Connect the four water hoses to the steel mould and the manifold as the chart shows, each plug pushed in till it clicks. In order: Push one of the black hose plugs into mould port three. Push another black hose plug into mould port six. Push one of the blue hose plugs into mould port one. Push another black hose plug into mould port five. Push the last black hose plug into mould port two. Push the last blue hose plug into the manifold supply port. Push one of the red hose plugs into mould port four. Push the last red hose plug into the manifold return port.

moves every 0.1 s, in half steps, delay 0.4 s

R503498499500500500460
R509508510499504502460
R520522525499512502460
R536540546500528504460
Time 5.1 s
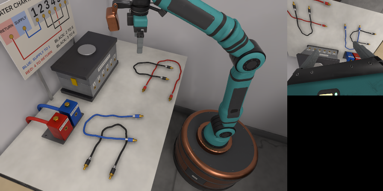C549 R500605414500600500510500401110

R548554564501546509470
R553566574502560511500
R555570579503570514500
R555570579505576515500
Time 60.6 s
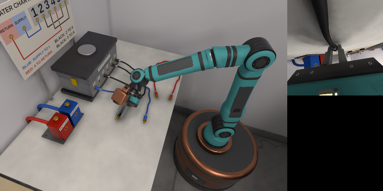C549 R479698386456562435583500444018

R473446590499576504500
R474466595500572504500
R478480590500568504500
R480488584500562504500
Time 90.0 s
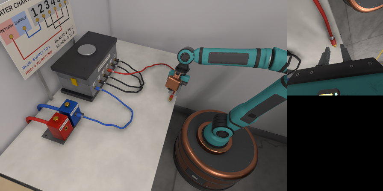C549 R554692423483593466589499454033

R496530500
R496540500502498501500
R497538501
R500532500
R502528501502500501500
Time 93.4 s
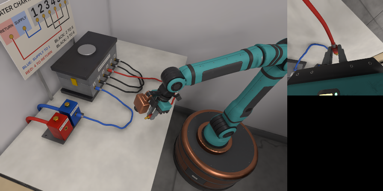C549 R517679371468593484544500410018

R367496461499540502500
R363496476499540502500
R360496490499538502500
R359496498499536502500
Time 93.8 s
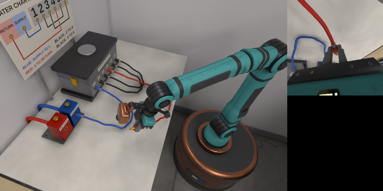C549 R499679355465593493521500402018

R359498503499536502500
R359500503500534500500
R363508504502532501500
R369516507502528501500
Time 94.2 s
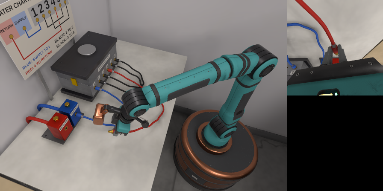C549 R475678351464593500498500400018

R384530510501524503500
R406540515499518502500
R428540519
R445526519
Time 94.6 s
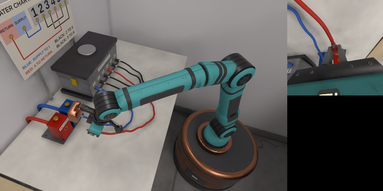C549 R451679351465593508479500402018

R462512515
R479502509
hold
hold
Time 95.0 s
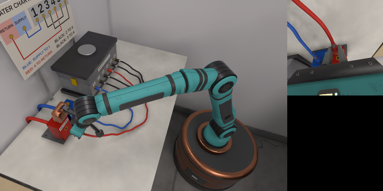C549 R435686353466593511469500405018

hold
hold
hold
R501496503
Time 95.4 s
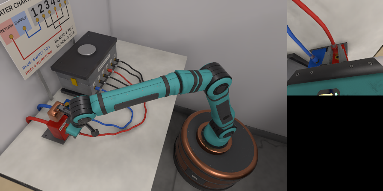C549 R432687354465593511469500405018

hold
R503494503
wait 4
R494496504
R487496506
R480496507
R477496510
R477496510
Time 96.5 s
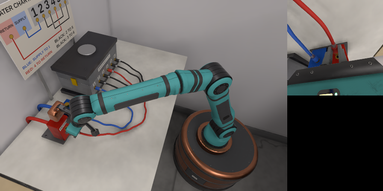C549 R432687354465593511469500405018

R474496511
R475498509
R474498511
hold
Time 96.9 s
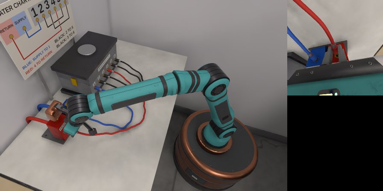C549 R429687355466593511469500405018

hold
R499498502
R510498497
R511498498501500503500
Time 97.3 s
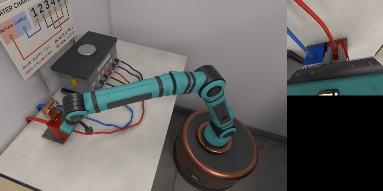C549 R425686356467594511469500405018

hold
hold
hold
R504496501500500500500
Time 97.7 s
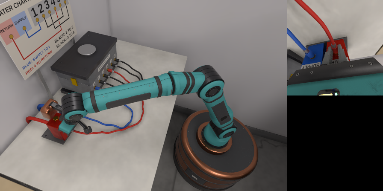C549 R424686357466593511469500405018

hold
hold
hold
R502496501
hold
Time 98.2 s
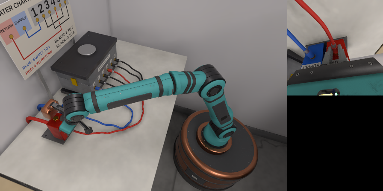C549 R424687357464593511469500405018

hold
hold
R502498501500500500516
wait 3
R506492502
